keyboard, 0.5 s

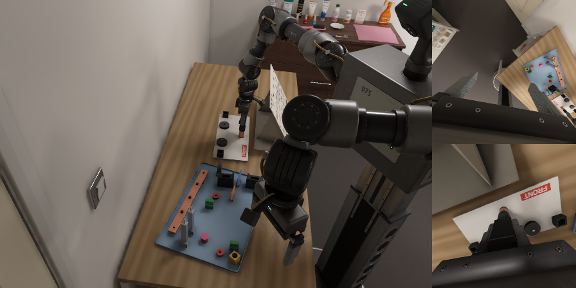R 186 1051 1392, 0 100 0, -25 0 -97, 35. L 144 614 419, 0 100 0, -46 0 89, 110. Base. Camera 1952, 3 66 75, 100 -5 0

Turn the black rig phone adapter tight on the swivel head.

R> s1 e32 x11
